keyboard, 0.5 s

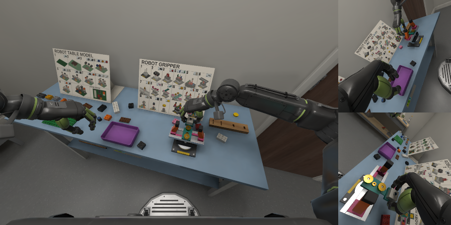R 101 456 349, 1 100 1, -95 1 30, 37, tips 15 21 124, 24 73 126, 6 73 125, -10 41 64, -22 40 58. L -299 363 240, 0 100 0, -77 0 -64, 21, tips 15 -29 124, 24 -65 125, 6 -65 125, -10 -41 66, -21 -39 60. Base. Head 0 49. Camera 1401, 0 75 66, 100 0 0

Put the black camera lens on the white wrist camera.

R> d6 r33 s3 e1 x1 ring 0 -1 1 little 1 0 1 L> a15 f19 w25 q4 z12 thumb 0 6 0 index 0 -6 0 middle 0 -6 0
